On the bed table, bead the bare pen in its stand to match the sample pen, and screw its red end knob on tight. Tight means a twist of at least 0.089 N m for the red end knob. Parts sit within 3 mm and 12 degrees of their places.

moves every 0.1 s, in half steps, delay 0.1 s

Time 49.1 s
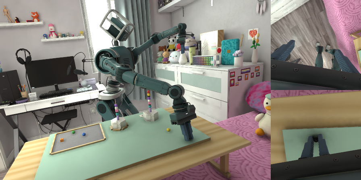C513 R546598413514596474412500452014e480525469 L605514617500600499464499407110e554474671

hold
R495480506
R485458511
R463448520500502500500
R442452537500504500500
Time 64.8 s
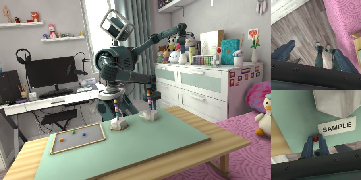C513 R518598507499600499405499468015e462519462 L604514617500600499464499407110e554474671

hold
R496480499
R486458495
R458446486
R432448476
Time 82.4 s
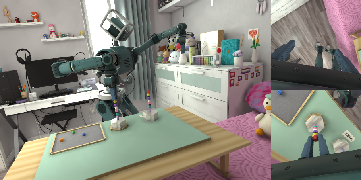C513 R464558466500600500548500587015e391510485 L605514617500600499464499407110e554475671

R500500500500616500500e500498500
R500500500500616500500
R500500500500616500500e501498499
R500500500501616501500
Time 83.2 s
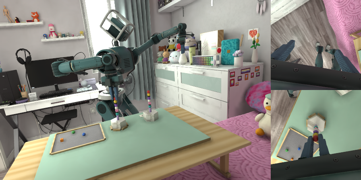C513 R464558466500600500586500449015e391509485 L605514617500600499464499407110e554475671

R500500500501616501500e501500496
R500500500501608501500
R500500500501568501500
R499500501500526500510
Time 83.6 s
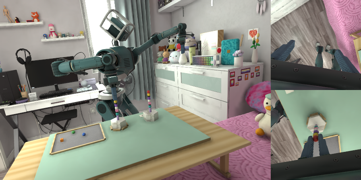C513 R464558466500600500519500402015e391508485 L605514617500600499464499407110e554475671

R500500503500504500509
hold
hold
R500498497500492500500
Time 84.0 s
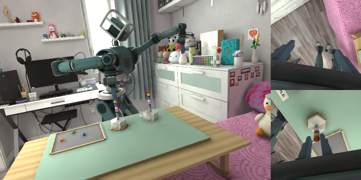C513 R464558466500600500508500400024e391508485 L605514617500600499464499407110e554475671

R500498497500454500500e500506497
R500500500500410500500
R501502501500390500500e500502497
R500500500500384500500
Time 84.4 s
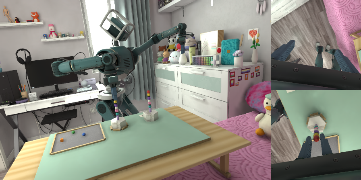C513 R464558466500600500540500409024e391509485 L605514617500600499464499407110e554475671

R500500500500384500500e500504497
R500500500500386500500
R500500500500384500500e499504499
R500500500500384500500
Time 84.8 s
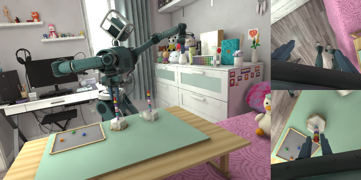C513 R464558466500600500595500470024e391509485 L605514617500600499464499407110e554475671

R500500500500384500500e500506500 Le501500501
R500500500500384500500
R500500500499384499500e497504503
R500500500500386500500
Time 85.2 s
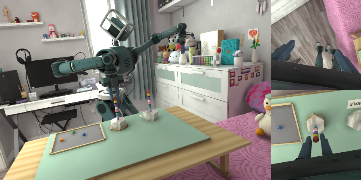C513 R464558466500600500585500553024e391509484 L605514617500600499464499407110e555475671

R500500500500384500500e500502500
R500500500500386500500
R500500500500384500500e499506501
R500500500500382500500
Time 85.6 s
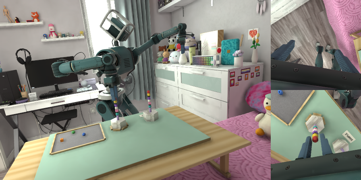C513 R464558466500600500517500598024e391510485 L605514617500600499464499407110e555475671

R500500500501384499500e499502501
R500500500500384500500
R500500500500384500500e500506500
R500500500500384500500
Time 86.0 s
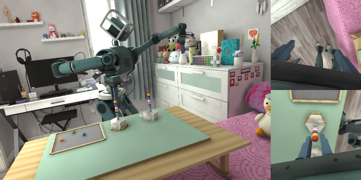C513 R464558466500600500437500578024e391510485 L605514617500600499464499407110e555475671

R500500500500384500500e500506500
R500500500500384500500
R500500500500386500500
R500500500500384500500e500502500
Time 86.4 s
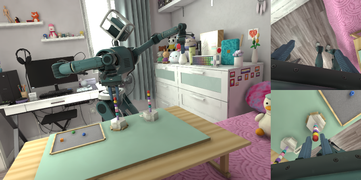C513 R464558466500600500400500503024e391511485 L605514617500600499464499407110e555475671

R500500500500384500500
R500500500500392500500e500506500
R500500500500432500500
R500500500500474500476
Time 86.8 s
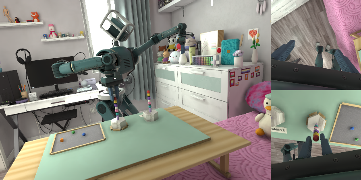C513 R464558466500600500431500428024e391511485 L605514617500600499464499407110e555475671

hold
hold
hold
hold
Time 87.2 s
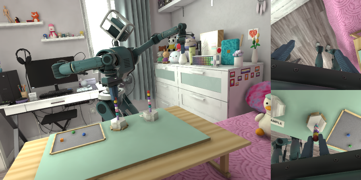C513 R464558466500600500439500421015e391511485 L605514617500600499464499407110e554475671

hold
R500500500500550500500
R500500500500598500500e499500501
R500500500500616500500
R500500500500616500500e500500500
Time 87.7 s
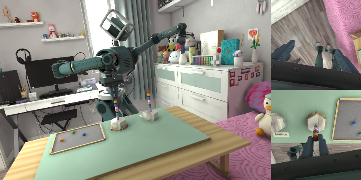C513 R464558466500600500406500466015e391511485 L605514617500600499464499407110e555475671

R500500500501618501500
R500500500501620501500e501500499
R500500500500620500500
R500500500500620500500e500496500
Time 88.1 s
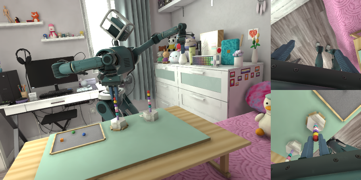C513 R464558466500600500409500540015e391511485 L605514617500600499464499407110e555475671

R500500500501620501500
R499500501501618501500e504502498
R499500501501620501500
R499500501501618501500e500500500
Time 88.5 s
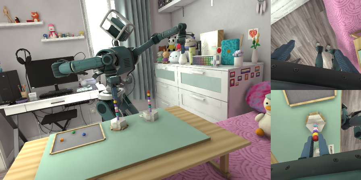C513 R464558466501600500472500596015e391510485 L605514617500600499464499407110e555475671

R499500501501620501500
R499500501501618501500e504500498
R499500501501620501500
R500500500500618500500e503500500
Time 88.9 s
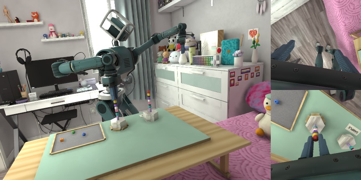C513 R464558466500600500556500583015e391510485 L605514617500600499464499407110e555475671

R500500500500620500500
R500500500500620500500e499498501
R501500501500620500500
R501500501500618500500e503500500
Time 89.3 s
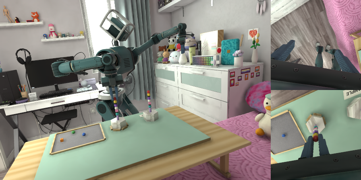C513 R464558466500600500600500509014e391509485 L605514617500600499464499407110e555475671

R501500501501620501500
R500500500501620501500e500498497
R500500500500620500500
R499500501500616500500e497500500
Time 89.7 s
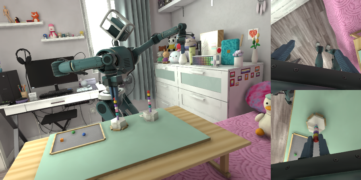C513 R464558466500600500571500429016e391509485 L605514617500600499464499407110e555475671

R499500501500598500500
R499500501501574501500
R499500501501542501500
hold
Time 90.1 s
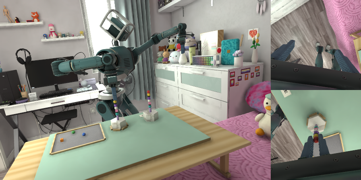C513 R464558466500600500515500401015e391508485 L605514617500600499464499407110e555475671

R500500500500504500500
hold
hold
R499500501500500500515
hold
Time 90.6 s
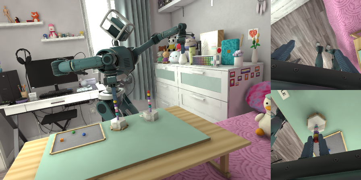C513 R464558466500600500512500401015e391508485 L605514617500600499464499407110e555475671

hold
hold
hold
hold
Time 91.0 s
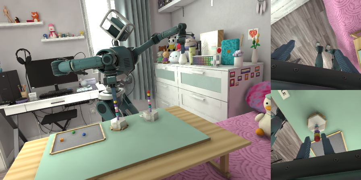C513 R464558466500600500512500401030e391508485 L605514617500600499464499407110e555475671

R500478500500500500515
R500454500500500500538
R498438509
R494434519500500500538e500482503
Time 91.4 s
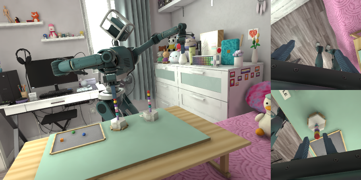C513 R464553466500600500512500401042e391508485 L605514617500600499464499407110e555475671

R491444527e491470510
R490460529e492474512
R494478519e495482509
Re497494503
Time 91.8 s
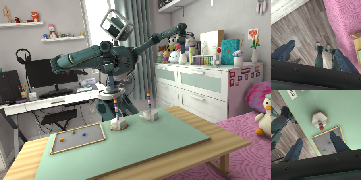C513 R462541471500600499512499401078e390503486 L605514617500600499464499407110e555475671

hold
hold
hold
hold
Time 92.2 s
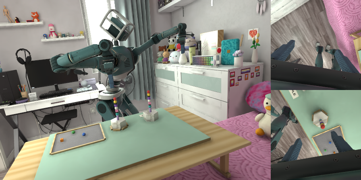C513 R462540472500600500512500401080e390503486 L605514617500600499464499407110e555475671

hold
hold
hold
hold
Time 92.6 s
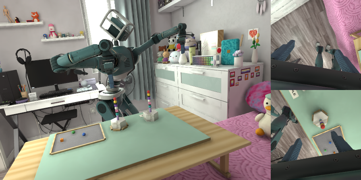C513 R462540472500600500512500401080e390503486 L605514617500600499464499407110e555475671

hold
hold
hold
hold
